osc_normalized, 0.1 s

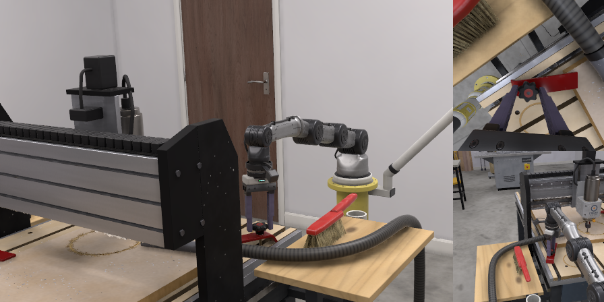R 656 30 926, 4 0 -100, 78 -62 3, 45. Camera 1886 838 1468, -79 -58 -22, -58 81 -5

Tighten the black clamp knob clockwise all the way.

[0.000, -0.001, 0.000, 0.028, 0.001, -0.299, 0.11]
